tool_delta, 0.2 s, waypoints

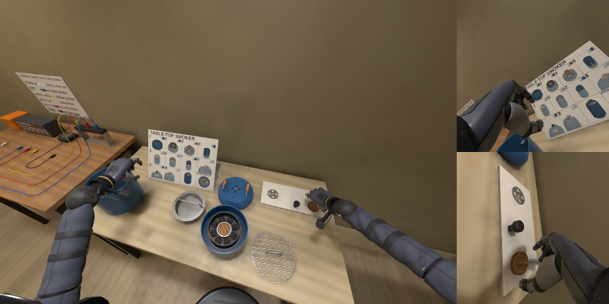R 437 706 389, 39 89 22, -50 0 87, 47, tips 15 4 124, 15 89 126, 6 44 74, -10 40 66, -21 39 60. L -386 501 429, 6 82 57, -8 58 -81, 25, tips 15 -19 124, 15 -74 125, 6 -43 74, -10 -40 66, -21 -39 59. Base. Head 6 43. Camera 762, 0 68 74, 100 0 0

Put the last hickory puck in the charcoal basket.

R510500520501499501499t500500500i500500500m500500500r500500500l500500500 L500500500500500500499t500500500i500500500m500500499r500500499l500500500 B500500500
